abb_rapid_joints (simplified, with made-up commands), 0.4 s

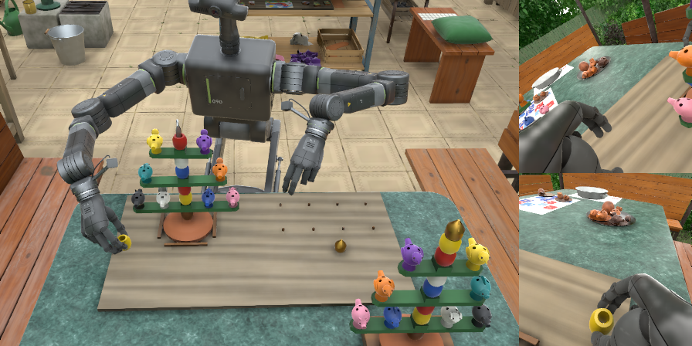R joints 92 32 -69 56 94 -56 15, 725 -165 83, -9 49 -87, 98 19 1, 28, tips 15 26 124, 24 69 125, 6 69 125, -10 40 64, -21 39 57. L joints 131 69 -104 114 82 -54 43, 544 258 185, 14 -20 -97, -97 16 -17, 50, tips 15 -14 124, 24 -79 126, 6 -80 126, -10 -40 66, -22 -39 60. Torso joints 156. Base. Camera 1520 297 999, -77 -10 -63, -14 99 2
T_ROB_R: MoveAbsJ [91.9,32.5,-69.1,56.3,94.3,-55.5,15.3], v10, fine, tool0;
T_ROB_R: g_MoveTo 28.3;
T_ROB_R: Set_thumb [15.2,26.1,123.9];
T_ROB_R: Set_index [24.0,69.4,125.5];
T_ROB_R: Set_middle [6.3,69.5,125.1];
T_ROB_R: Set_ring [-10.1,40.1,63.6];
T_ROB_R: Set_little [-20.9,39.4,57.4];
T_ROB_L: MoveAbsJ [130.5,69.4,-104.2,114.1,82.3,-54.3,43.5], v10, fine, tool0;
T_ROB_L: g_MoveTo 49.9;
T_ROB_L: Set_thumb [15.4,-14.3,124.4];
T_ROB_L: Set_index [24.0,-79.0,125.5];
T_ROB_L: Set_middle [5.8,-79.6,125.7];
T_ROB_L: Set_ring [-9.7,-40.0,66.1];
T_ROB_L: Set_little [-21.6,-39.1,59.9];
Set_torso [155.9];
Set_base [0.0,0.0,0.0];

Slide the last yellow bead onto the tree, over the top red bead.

T_ROB_R: MoveAbsJ [101.5,34.6,-70.4,63.6,94.3,-62.5,25.3], v300, fine, tool0;
T_ROB_R: g_MoveTo 13.2;
T_ROB_R: Set_thumb [17.2,46.1,117.9];
T_ROB_R: Set_index [22.0,56.4,122.0];
T_ROB_R: Set_middle [6.3,57.7,121.1];
T_ROB_R: Set_ring [-10.0,40.0,59.7];
T_ROB_R: Set_little [-20.8,39.4,54.5];
T_ROB_L: MoveAbsJ [130.6,69.4,-104.2,114.1,82.4,-54.3,43.5], v10, fine, tool0;
T_ROB_L: Set_thumb [15.3,-14.6,124.3];
T_ROB_L: Set_index [24.0,-78.8,125.5];
T_ROB_L: Set_middle [5.7,-80.3,125.6];
T_ROB_L: Set_ring [-9.7,-40.0,66.2];
T_ROB_L: Set_little [-21.5,-39.1,60.0];
